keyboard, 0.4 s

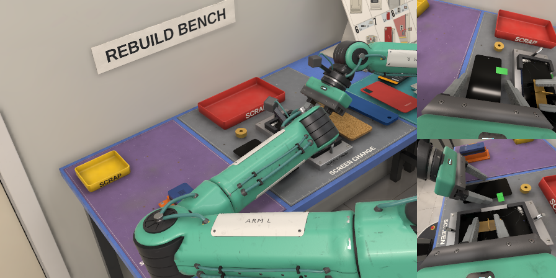R 159 680 950, -61 68 -42, -58 -1 82, 35. L 61 698 889, -43 70 57, 80 1 59, 89. Base. Camera 719, -6 58 81, 99 11 0

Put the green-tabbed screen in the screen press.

R> d4 r11 w7
